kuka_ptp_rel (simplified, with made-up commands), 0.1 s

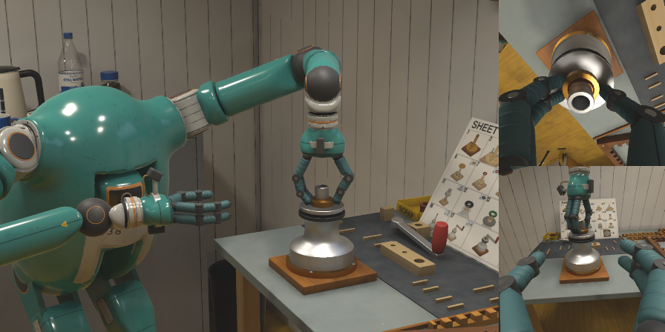R joints 60 67 -39 133 47 -10 115, 456 -2 189, 38 93 -1, 93 -38 1, 95, tips 0 -57 146, 12 56 146, -12 55 146. L joints 132 70 -93 91 -68 90 83, 542 216 171, -1 1 -100, 82 58 0, 40, tips 0 30 145, 12 -27 146, -12 -28 147. Torso joints 390. Base. Camera 1582 -924 659, -72 65 -26, 67 74 -2

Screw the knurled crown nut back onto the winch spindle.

R: GRIP(95.8)
L: PTP_REL {A1 -0.30, A2 -0.07, A3 0.41, A4 -0.03, A5 -0.18, A6 0.16, A7 -2.88}
L: GRIP(25.0)
